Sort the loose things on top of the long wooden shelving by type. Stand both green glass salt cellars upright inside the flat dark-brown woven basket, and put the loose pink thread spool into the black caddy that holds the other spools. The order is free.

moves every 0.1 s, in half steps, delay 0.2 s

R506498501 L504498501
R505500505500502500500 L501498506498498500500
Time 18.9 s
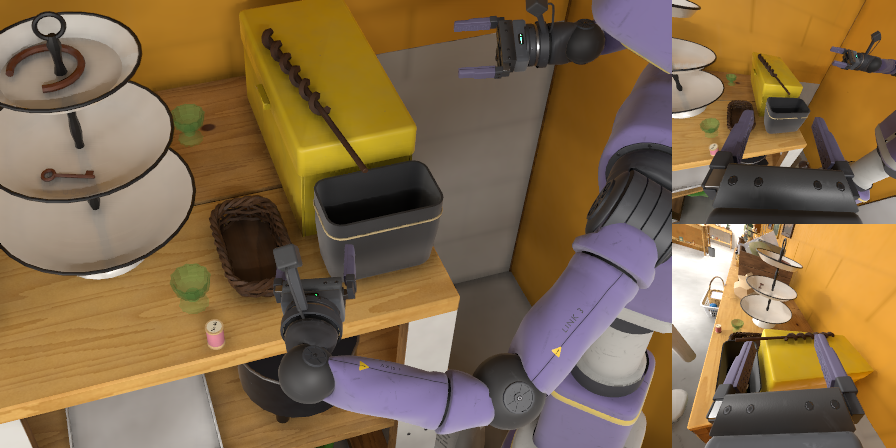C546 R549702535400507498496457590068e650694554 L498707437504507600599485497068e552712390

R506502513500504500500 L498498512496494499496
R506506527502506498500 L491498524491490497500
R506510540502510498500 L483500537485484496497
R506512552502514498500 L477500548481478495500
R507514558503516495500 L474500554479474493497
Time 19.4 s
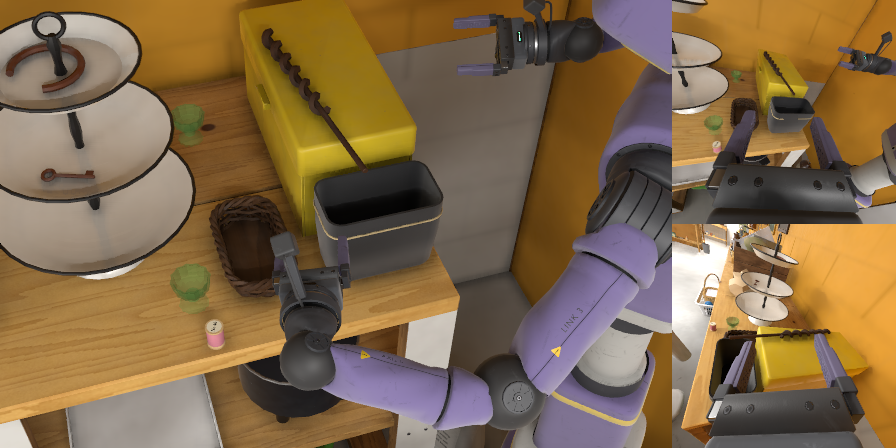C546 R549703539400508502498456590068e650693554 L496707441499512599599483503061e552712390

R509514559503518495500 L472500555479472493500
R509512559503518495500 L471500553477472493497
R511512559503516495500 L471500553477474493500
R513514559503516495500 L471498553479474493496
R512514557503518495500 L471498553479472493500
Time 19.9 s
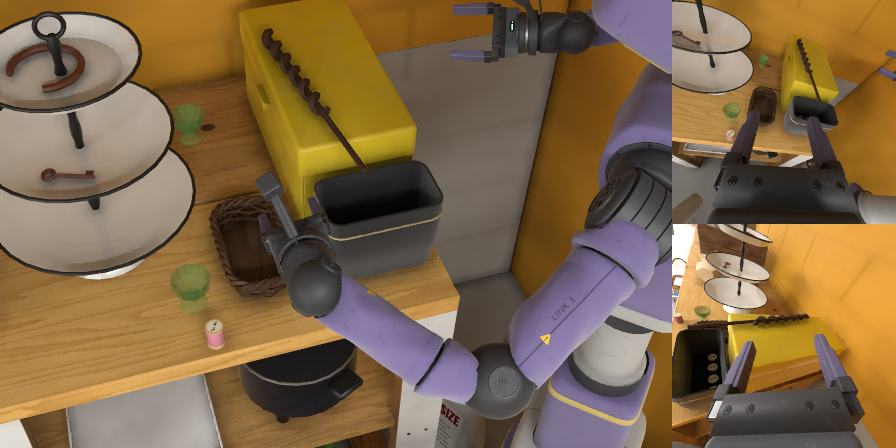C546 R550707557403512519511453588068e651693553 L486708458475536590592481533055e547707392

R514512556503518495500 L471498551477472493497
R517510558503518495500 L471498551477474493500
R519510558503518495500 L471498551477474493497
R520510556503516495500 L473498551477472493500
R522512555501516496500 L473498551479472493497
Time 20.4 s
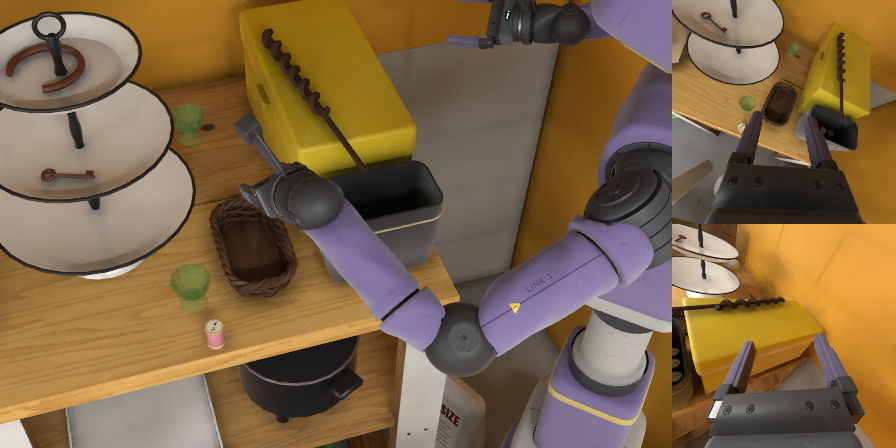C546 R552711572407515534522450584068e651692553 L478708472460554574581484556045e539703401

R522510553502518498500 L473498551479472493500
R521508547504516497500 L473498551477472493497
R517506536503512495500 L475496548477474495500
R513502522502508498500 L478496542479476495500
R511498508 L484498531485480496500
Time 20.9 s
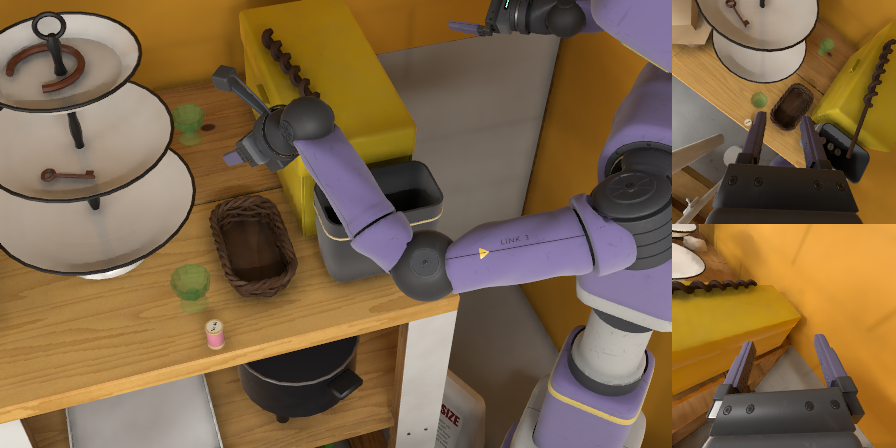C546 R555715587414518547532447578068e651693554 L470708486449570549564493577039e531697422

R510498499500502500500 L492498517490486498500
L499498506
L502498498498498500500
hold
hold
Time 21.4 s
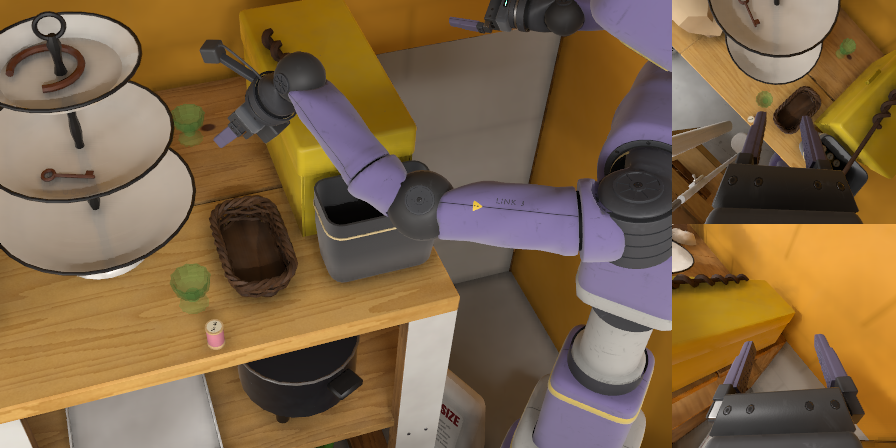C546 R556715590415518550534447577068e650693554 L466708494446576534553500585039e530689438

hold
L504498497
hold
R507502495 L503504495
R507510495e498512500 L503514495e501510508
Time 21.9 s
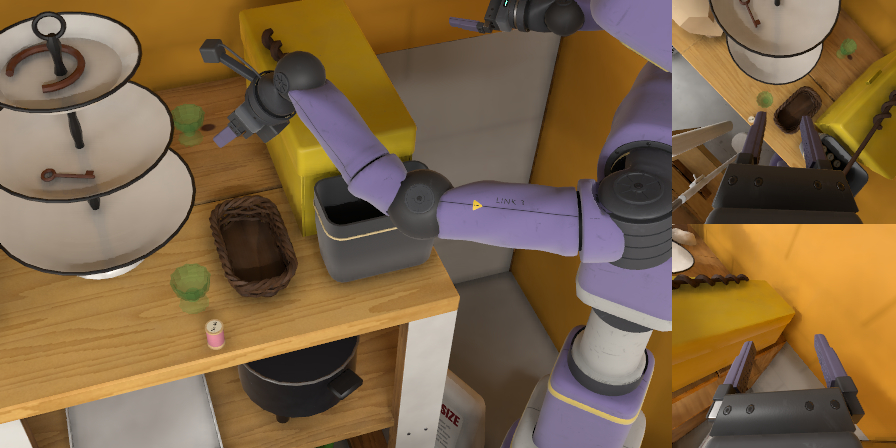C546 R556715590415518550534447577068e650693554 L466708494445576534553500585039e530689439

R507518495e496516503 L503522495e499518508
R507528495e497522505 L503528495e499526506
R507534495e497528505 L503534495e499532506
R507540495e496536503 L503542495e499538504
R507546495e496546501 L503550495e499542504
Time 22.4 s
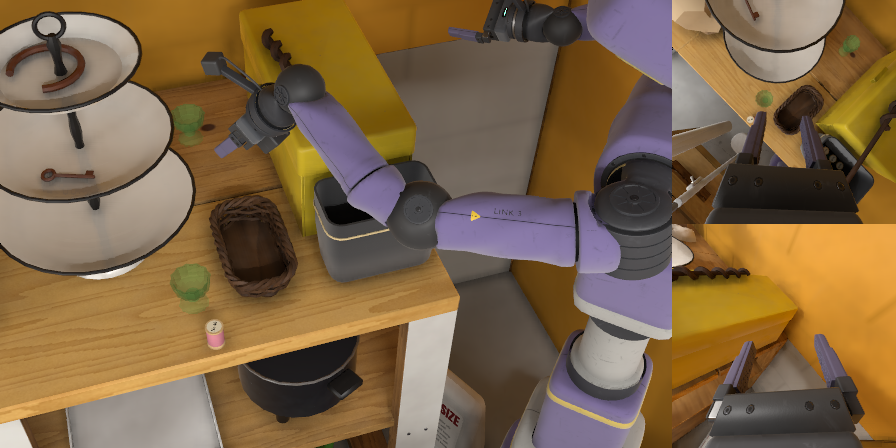C546 R556722590415518550534447577068e650696554 L466714494445576534553500585039e530693439

R508544497e498546500 L503548493e499540504
R508536497e498536500 L503538495e499534504
R507534495e496532503 L503534495500500500500e499532506
R507534495e496532503 L503536495e499536506
R508536497e496534503 L503540495e499538506
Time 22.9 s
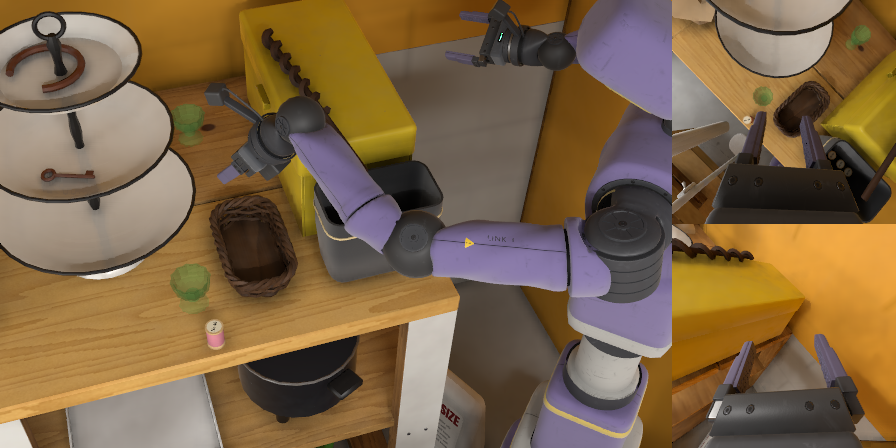C546 R556735590415518550534447577068e649708555 L466727494445577534553500585039e529707437

R508532497e496532503 L503536495e499534506
R507530495e498534500 L503532495e499532506
R507530495500500498500e498532500 L503530495e499530506
R507528495e496526503 L503530495e499528506
R507526495e496524503 L503528495e499528506
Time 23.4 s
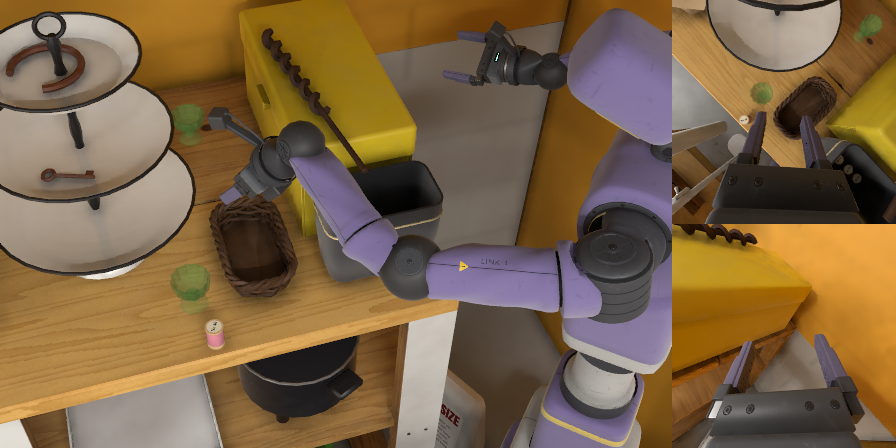C546 R556745590415519550534447577068e649717555 L466737494445577534553500585039e529717437

R507522495e495512505 L503526495e497526507
R508526497e493512505 L503530495e497528507
R508536497e494528503 L503538495e497536507
R508536497e494530503 L504538497e497538507
R507532495e494528503 L504536497e497536507
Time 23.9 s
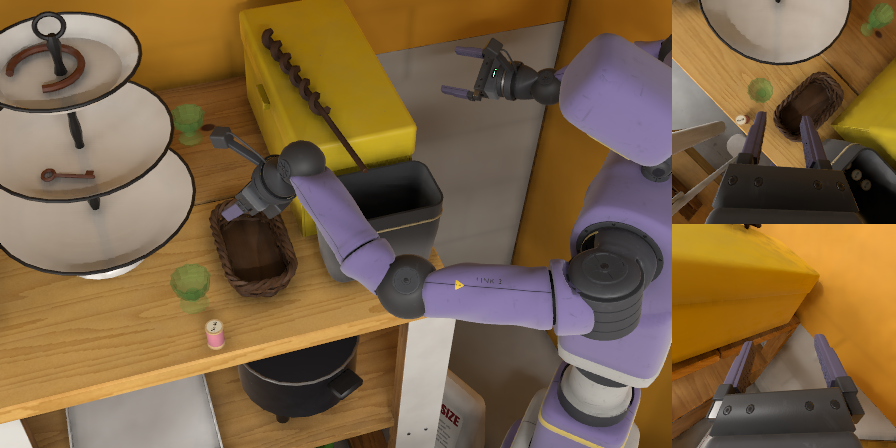C546 R556753590415519550534446577068e647720556 L466745493445577534553500585039e528723436

R507528495e494524503 L503532495e497534507
R508530497e496526503 L503532495e497534507
R508530497e496530503 L501532496e497532507
R508530497e498532500 L501534496e497532507
R507528495e498528500 L503530495e497532507
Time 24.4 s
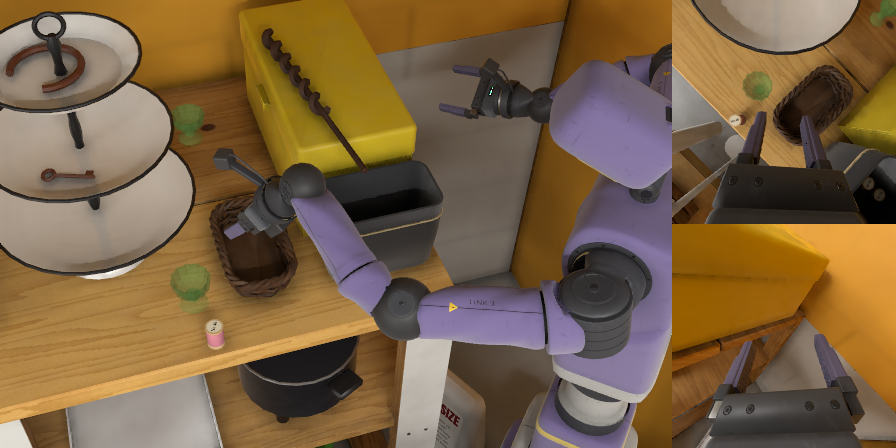C546 R556763590415519550534447577068e646727557 L466755494445577534553500585039e527734436

R507526495e498528500 L503530495e497532505
R506530497e496532501 L503534495e495534505
R506536497e496538503 L504536497e495538507
R506536497e496540503 L502538498e497538507
R506532497e498536502 L501534496e497534505
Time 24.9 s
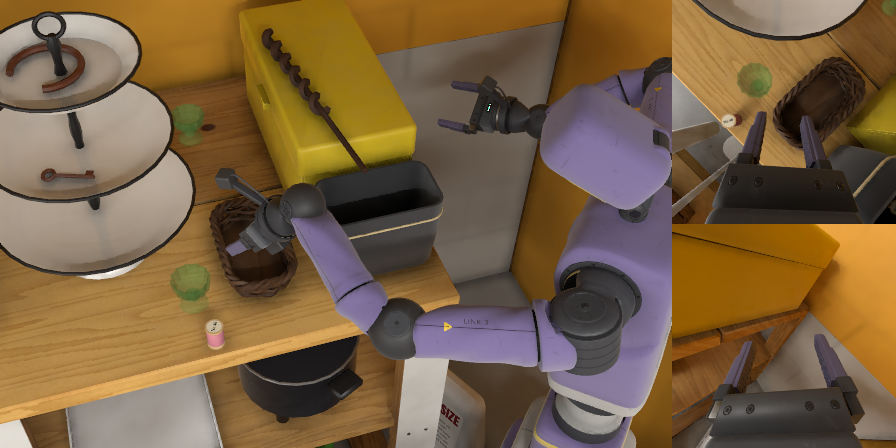C546 R556773590415519550534447577068e644735557 L466766494445577534553500585039e526746435

R506530497e498534500 L503530495e497532505
R505526495e498532500 L503528495e497532505
R505528495e498534500 L503530495e495532505
R506528497e496532501 L504530497e495534505
R504522497e494524501 L502524498e495530507
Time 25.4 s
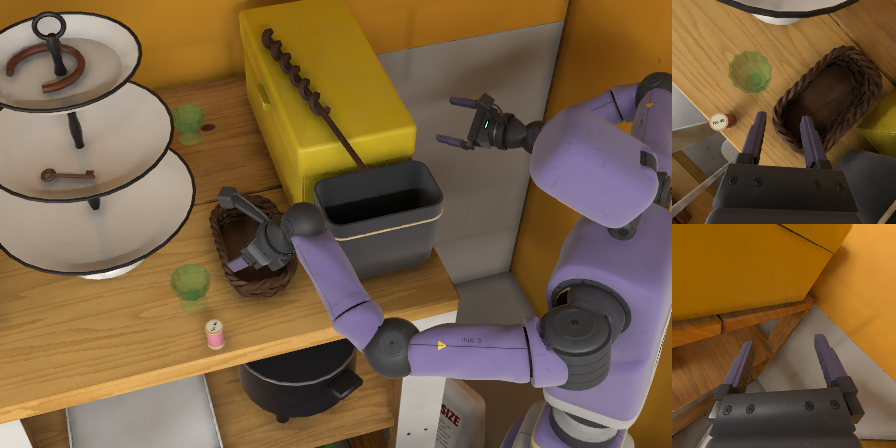C546 R556782590415519550534446577068e644742558 L466774493445577534553500585039e525754434

R504512497e496518501 L501512496e497518507
L503504495
hold
hold
hold
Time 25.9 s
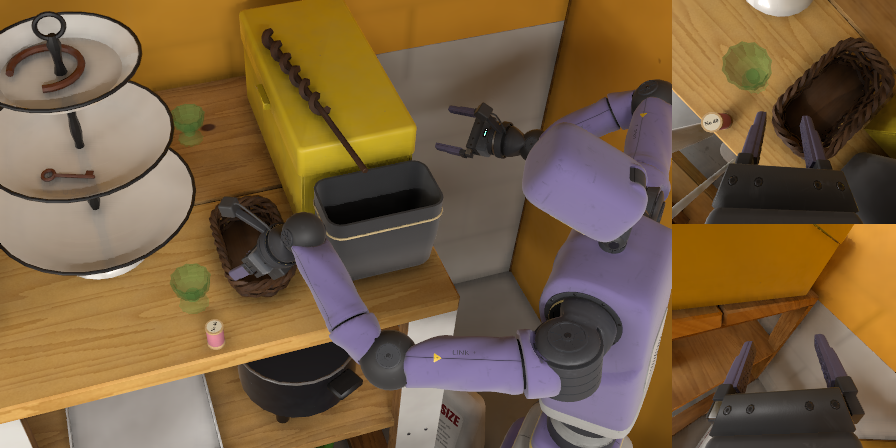C546 R557786590415519550534447577068e643745557 L466778493445576534553500585039e524760434

hold
L499508496
L497518494500502500497
L493532495500504500500
L489540496
L489542496500502500500
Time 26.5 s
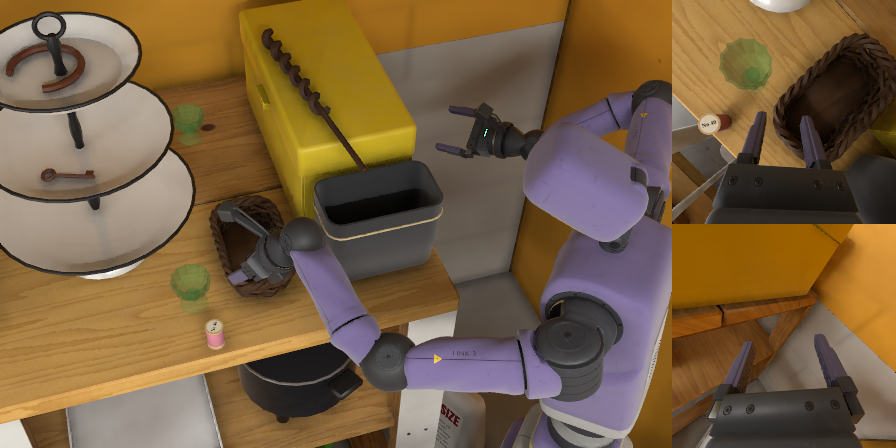C546 R557786590415519550534447577068e643746558 L465781493446577534554500584036e524761434

L491536497
L496526501
L498514500
L502506498
L503502495
